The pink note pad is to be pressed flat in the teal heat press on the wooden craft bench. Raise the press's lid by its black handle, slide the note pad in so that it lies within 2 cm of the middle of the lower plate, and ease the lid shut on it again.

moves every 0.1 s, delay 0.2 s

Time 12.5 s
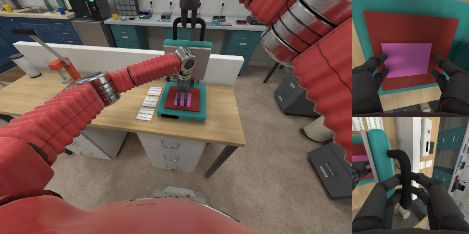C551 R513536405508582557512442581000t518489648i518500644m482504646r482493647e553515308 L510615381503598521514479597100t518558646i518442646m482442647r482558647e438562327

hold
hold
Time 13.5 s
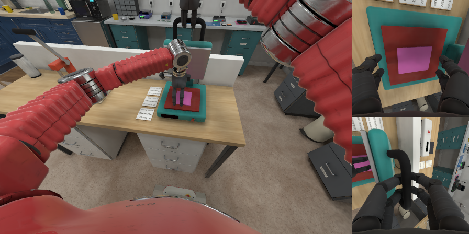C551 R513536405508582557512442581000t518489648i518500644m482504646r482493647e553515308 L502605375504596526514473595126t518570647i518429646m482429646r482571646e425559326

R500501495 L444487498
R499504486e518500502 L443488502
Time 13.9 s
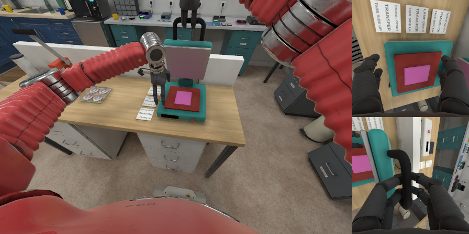C551 R513536405508582557512442581000t518489648i518500644m482504646r482493647e554515308 L482600373504596526514474595126t518574647i518426646m482426647r482574646e405557321

R493516457 L444489507
R492520455498500501500 L446490507
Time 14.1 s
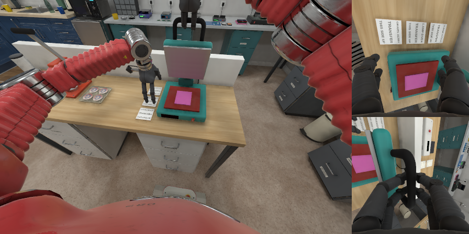C551 R513537400509581557512442581000t518493647i518503645m482504646r482493647e560515308 L468597373504597526514474596126t518575647i518426646m482426647r482574646e397556316

R493525454498500501500 L449491507
R493528453498500500500e524514499 L453492506
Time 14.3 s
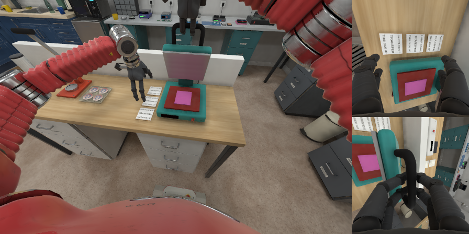C551 R512541392509582557512443581000t518493647i518503645m482504646r482493647e567517309 L456595375504597525514474596126t518575647i518426646m482426647r482574646e389554312

R493532454497500500500 L463493505
R493534456t500509496i500493497m500492496r500510495 L475495503
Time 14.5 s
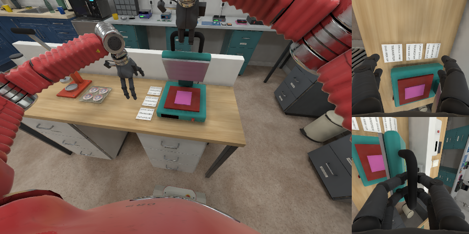C551 R510546383508583556512444582000t518493647i518503645m482504646r482493647e572521309 L445594377504597525514474596126t518575647i518426646m482426647r482574646e383553307

R494539459497500500500t500505498i500499500m500498499r500505498 L488497501
R495541463497500500500 L496498500
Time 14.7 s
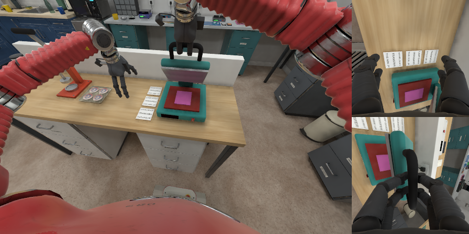C551 R509553373508583555512444582000t518493647i518503645m482504646r482493647e577523309 L437592378504597525514474596126t518575647i518426646m482426647r482574646e379552304

R495544466t500504497i500499499e508522500
R495544470498500500500r500505498
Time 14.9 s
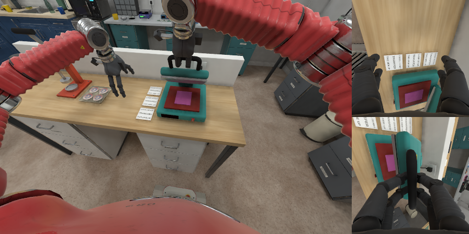C551 R508561365508584554512446583000t518493647i518504645m482505646r482493647e579528309 L434592379504597525514474596126t518575647i518426646m482426647r482574646e378551303

R496543474498500501500
R497541479497500501500t500504498
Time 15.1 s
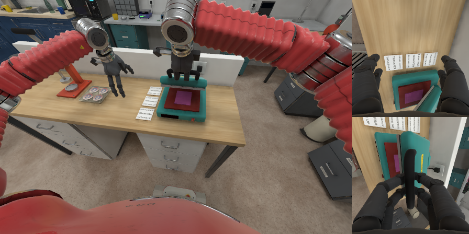C551 R507567359508585553512447584000t518493648i518505646m482505646r482493647e581533309 L434592379504597525514474596126t518575647i518426646m482426647r482574646e378551303

R498534484
R497528488m500497498
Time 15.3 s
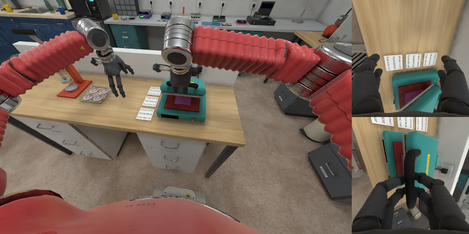C551 R506580352508585552513448584000t518492647i518505645m482505646r482493647e582538309 L434592379504597525514474596126t518575647i518426646m482426647r482574646e378551303

R498522491
R499517494499500500500
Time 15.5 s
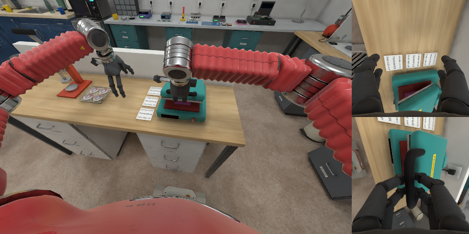C551 R505588349507586550513449585000t518492647i518505645m482505646r482493647e582543309 L434593379504597525514474596126t518575647i518426646m482426647r482574646e378551303

R500514495r500504498
R499511497t500508497i500494498m500493497r500509496e500504500
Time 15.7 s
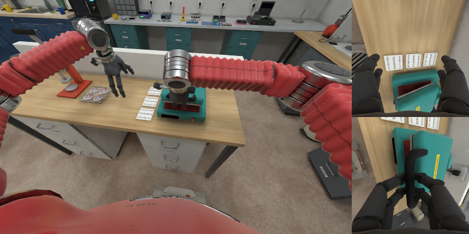C551 R505593347507586550513449585000t518492647i518505645m482506646r482493647e582546309 L434592379504597525514474596126t518575647i518426646m482426647r482574646e378551303

R499509497t500511495i500490495m500488494r500513493
R500509497i500489495
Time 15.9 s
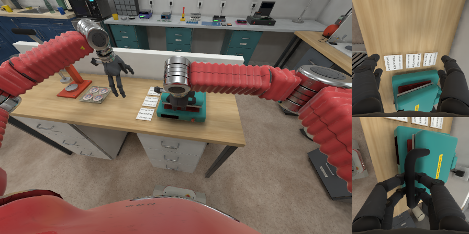C551 R505596346508587549513450586000t518492647i518505645m482506645r482493647e582548308 L434592379504597525514474596126t518575647i518426646m482426647r482574646e378551303

R500509497m500488495r500513494
R500509498
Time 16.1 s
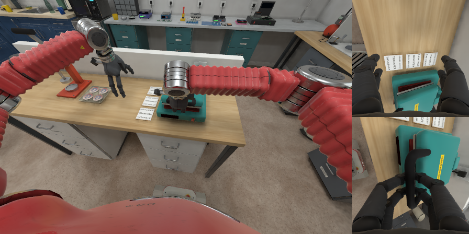C551 R505598346508587549513450586000t518493647i518504645m482505645r482494646e582548308 L434592379504597525514474596126t518575647i518426646m482426647r482574646e378551303

R499504498t500512495
R499498498t500511496i500493497m500492497r500511495
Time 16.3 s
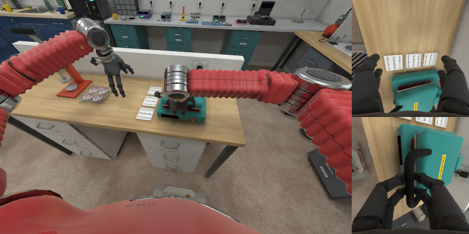C551 R505601345508587549513451586000t519492647i518503644m482504645r482494646e582550308 L434592379504597525514474596126t518575647i518426646m482426647r482574646e378551303

R499502497t500504498i500498499m500497498r500504498
R499504497t500499500i500501500m500500499r500500499
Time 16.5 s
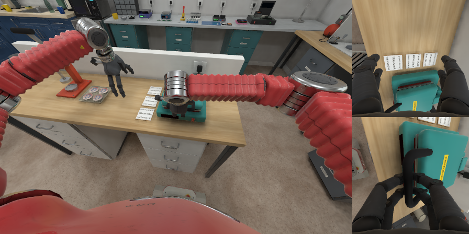C551 R505604345508587549513450586000t519490648i518502644m482504645r482493647e582552308 L434592378504597525514474596126t518575647i518426646m482426647r482574646e378551303

R500504498t500498500i500502500m500502500r500498500
Rt500496500i500507501m500506501r500496500
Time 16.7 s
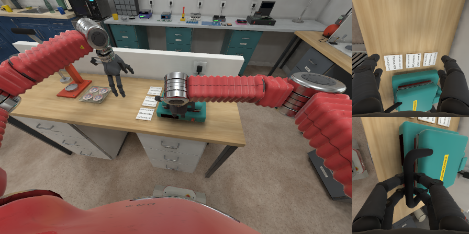C551 R504605345508587550513450586000t519491648i518503645m482504645r482493647e581552308 L434592379504597525514474596126t518575647i518426646m482426647r482574646e378551303

Rt500494499i500511501m500510501r500493500
Rt500492499i500514502m500513501r500490500
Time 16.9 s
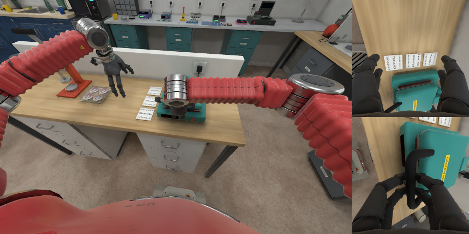C551 R504606345508587549513450586000t519490648i518504645m482505645r482492647e582553308 L434592379504597525514474596126t518575647i518426646m482426647r482574646e378551303

Rt500490499i500514501m500514501r500488500
Rt500489500i500513501m500513501r500488500
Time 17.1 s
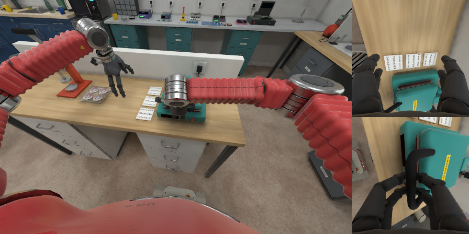C551 R505606345507587549513450586006t519487647i518509645m482509646r482489647e582553308 L434592379504597525514474596126t518575647i518426646m482426647r482574646e378551303

Rt500489500i500513500m500513500r500488500
Rt500489500i500513500m500512500r500488500 L500498498
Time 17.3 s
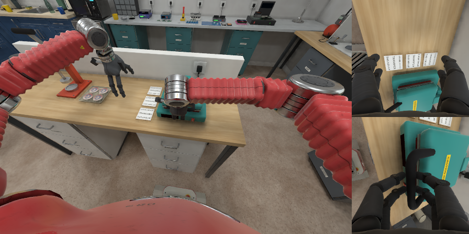C551 R505606345507587549513450586020t519481647i518517646m482517646r482482647e582553308 L434592379504597525514474596126t518575647i518426646m482426647r482574646e378551303

Rt500489500i500513500m500512500r500488500
Rt500491500i500510500m500510500r500490500
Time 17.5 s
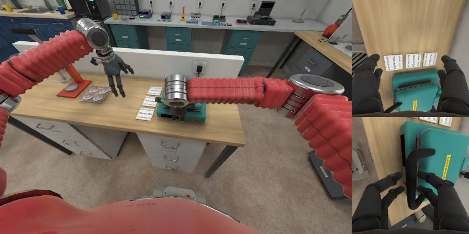C551 R505606345507587549513450586034t519474647i518524647m482525647r482476647e582553308 L434592379504597525514474596126t518575647i518426646m482426647r482574646e378551303

hold
hold
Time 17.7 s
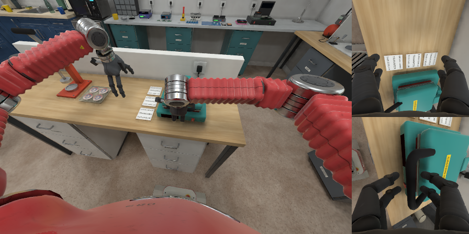C551 R505606345507587549513450586048t519468647i518532647m482532647r482469647e582553308 L434592378504597525514474596126t518575647i518426646m482426647r482574646e378551303

R499490494i500501500m500501500r500499500
R498481489t500497500i500503500m500503500r500496500
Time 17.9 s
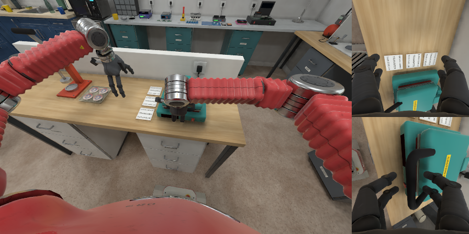C551 R505606345507587549513450586058t519463647i518537647m482537647r482464647e582553308 L434592378504597525514474596126t518575647i518426646m482426647r482574646e378551303

R497472485t500493500i500507500m500507500r500493500e497484503
R497469483t500490500i500510500m500510500r500490500
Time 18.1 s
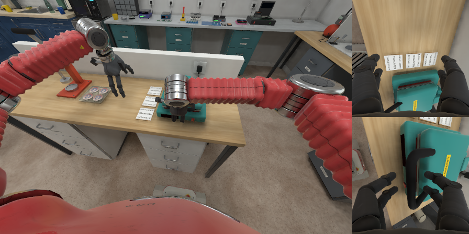C551 R505606344508587549513450586059t519462647i518538647m482538647r482463647e582553308 L434592378504597525514474596126t518575647i518426646m482426647r482574646e378551303

R497465484t500489500i500512500m500512500r500489500e497477503
R498462485t500489500i500512500m500512500r500488500e496467503
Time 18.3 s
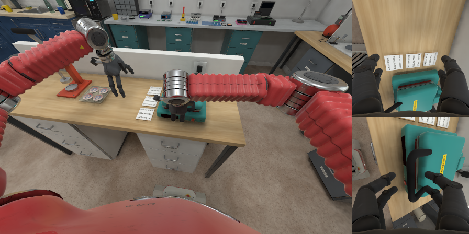C551 R504600341507587549513450586064t519460647i518540647m482540647r482460647e581550308 L434592378504597525514474596126t518575647i518426646m482426647r482574646e378551303

R499458489t500489500i500512500m500512500r500488500e498459501 Le500499500
R499458493t500488500i500512500m500512500r500488500e499456499 Le500498500
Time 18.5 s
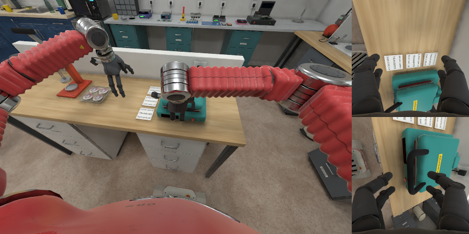C551 R503593338507587549513450586078t519453647i518546647m482546647r482454647e581546309 L434592378504597525514474596126t518575647i518426646m482426647r482574646e378551303

R499463497t500489500i500512500m500512500r500488500e499464498 Le500496500
R500474498t500490500i500512500m500512500r500488500e498478498
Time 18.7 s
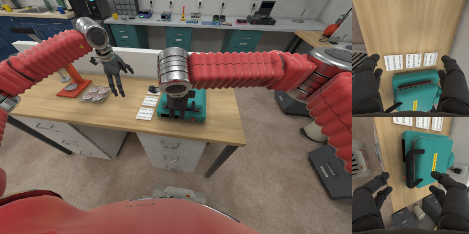C551 R503585335507587549513450586091t519446647i518554647m482554647r482447647e581537309 L434592378504597525514475596126t518575647i518426646m482426647r482574646e378551303

R500485500t500489500i500512500m500511500r500488500
Rt500491500i500509500m500509500r500491500
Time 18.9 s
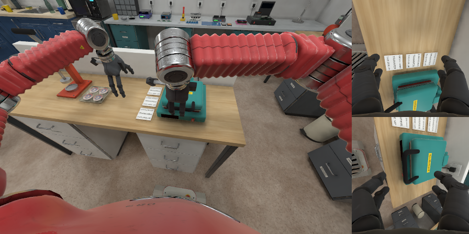C551 R503578335507587550513450586106t519439647i518561647m482561647r482439647e580529309 L434592378504597525514474596126t518575647i518426646m482426647r482574646e378551303

hold
Ri500502500m500502500r500498500
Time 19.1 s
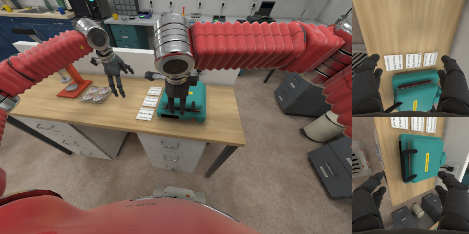C551 R503574335507587549513450586117t519434647i518567647m482567647r482433647e580527309 L434592378504597525514474596126t518575647i518426646m482426647r482574646e378551303

Rt500499500
hold
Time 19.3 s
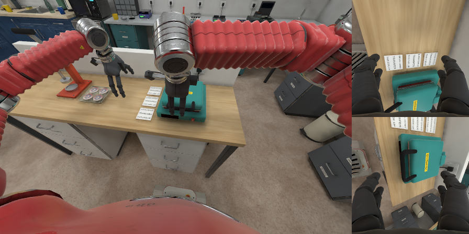C551 R503574335507587549513450586126t519427647i518574647m482574647r482427647e580527308 L434592378504597525514474596126t518575647i518426646m482426647r482574646e378551303

hold
hold
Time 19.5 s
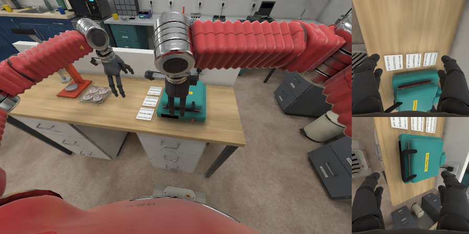C551 R503574335507587549513450586126t519426647i518574647m482574647r482426647e580527308 L434592378504597525514474596126t518575647i518426646m482426647r482574646e378551303

hold
hold
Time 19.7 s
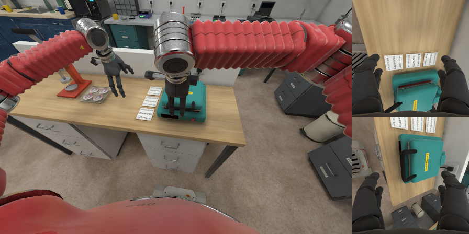C551 R503574335507587549513450586126t519426647i518574647m482574647r482426647e580527308 L434592378504597525514474596126t518575647i518426646m482426647r482574646e378551303

hold
hold
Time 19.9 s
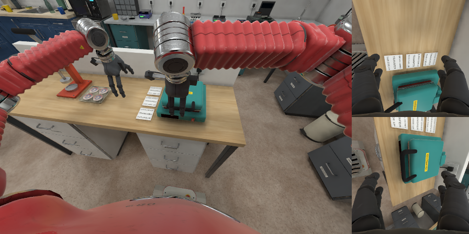C551 R503574335507587549513450586126t519426647i518574647m482574647r482426647e580527308 L434592378504597525514474596126t518575647i518426646m482426647r482574646e378551303

hold
hold
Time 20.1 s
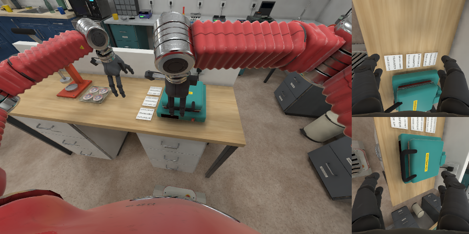C551 R503574335507587549513450586126t519426647i518574647m482574647r482426647e580527308 L434592378504597525514474596126t518575647i518426646m482426647r482574646e378551303

hold
hold
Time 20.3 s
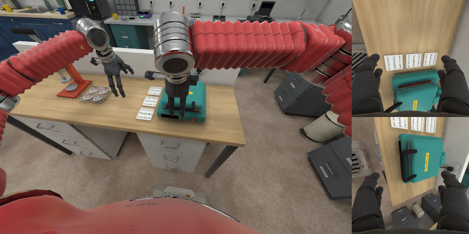C551 R503574335507587549513450586126t519426647i518574647m482574647r482426647e580527308 L434592378504597525514474596126t518575647i518426646m482426647r482574646e378551303

hold
hold
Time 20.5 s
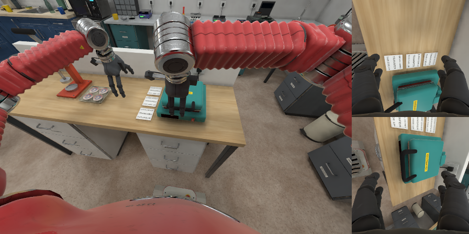C551 R503574335507587549513450586126t519426647i518574647m482574647r482426647e580527308 L434592378504597525514474596126t518575647i518426646m482426647r482574646e378551303

done
